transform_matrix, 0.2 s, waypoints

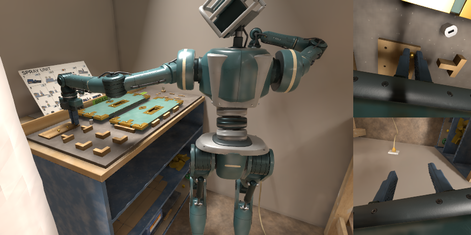R 359 -139 228, 0 0 -100, 0 100 0, 60. L -24 756 41, -1 0 -100, -35 -94 1, 11. Base. Camera -906 136 461, 91 12 -39, 12 -99 -1
right matrix: -1.000 -0.003 -0.002 0.359 -0.003 1.000 -0.004 -0.139 0.002 -0.004 -1.000 0.228; gripper: 0.060
left matrix: 0.937 -0.349 -0.012 -0.024 -0.349 -0.937 -0.001 0.756 -0.011 0.005 -1.000 0.041; gripper: 0.011
base: 0.000 0.000 0.000

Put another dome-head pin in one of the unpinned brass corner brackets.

left matrix: 0.937 -0.349 -0.012 -0.022 -0.349 -0.937 -0.001 0.754 -0.011 0.005 -1.000 0.061; gripper: 0.000
